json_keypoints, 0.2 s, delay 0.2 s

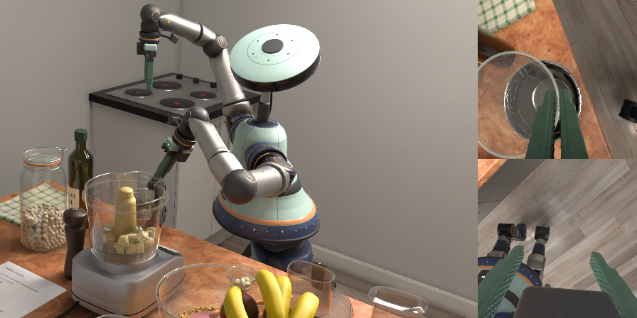R 382 -232 1310, 0 0 -100, 0 -100 0, 80. L 379 149 1131, 40 -26 -88, -84 -49 -24, 5. Camera 601 1964 1901, -23 -91 -36, -97 21 8
{"right": {"points": [382.1, -231.6, 1429.8, 382.0, -181.7, 1309.8, 382.1, -281.7, 1309.9]}, "left": {"points": [331.2, 179.6, 1236.1, 368.9, 142.6, 1127.6, 389.9, 154.8, 1133.6]}}

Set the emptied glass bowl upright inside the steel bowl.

{"right": {"points": [381.8, -232.0, 1430.0, 381.8, -182.0, 1310.0, 381.8, -282.0, 1310.0]}, "left": {"points": [332.8, 181.6, 1226.8, 368.8, 144.2, 1118.2, 385.7, 154.0, 1122.3]}}
